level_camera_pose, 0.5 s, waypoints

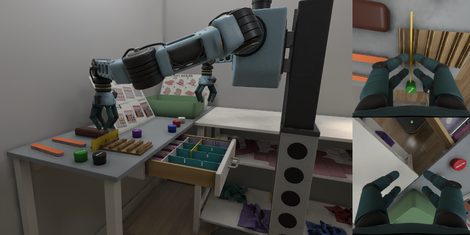R 168 164 1239, 0 100 0, -92 0 -38, 46, tips 19 -31 131, 19 32 131, -19 31 131, -19 -31 131. L -274 222 838, 0 100 0, 96 0 -26, 9, tips 19 12 131, 19 -13 131, -19 -13 131, -19 13 131. Base. Camera 384, 0 21 98, 100 -2 0
R542541560500600500408500462046t500500500i500500500m500500500r500500500 L432555459500600500596500474009t500500500i500500500m500500500r500500500 B500500500

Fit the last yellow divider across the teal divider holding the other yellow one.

L431564460499600500596500474000t500495500i500506500m500506500r500495500
